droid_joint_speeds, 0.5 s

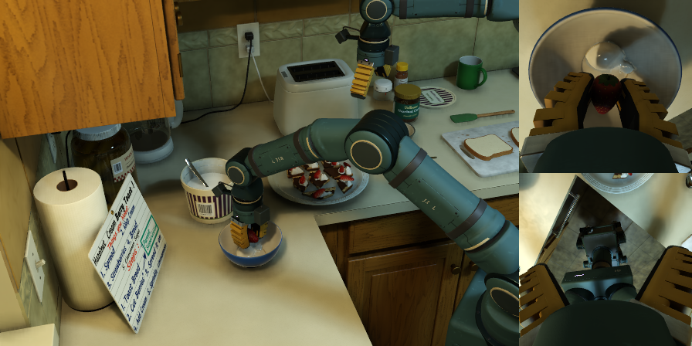R joints -20 19 4 83 -19 87 26, 509 -105 363, 0 0 -100, 0 -100 0, 87. L joints -13 51 -23 75 -3 57 -12, 659 196 68, 0 0 -100, -21 -98 0, 26. Torso joints 124. Camera -34 1142 1040, 47 -68 -56, -84 -55 -4

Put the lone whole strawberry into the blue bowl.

[0.00, 0.00, 0.00, 0.00, 0.00, 0.00, 0.00, 0.00, 0.04, 0.09, 0.02, 0.01, 0.01, -0.11, 0.00, 0.74, 0.000]
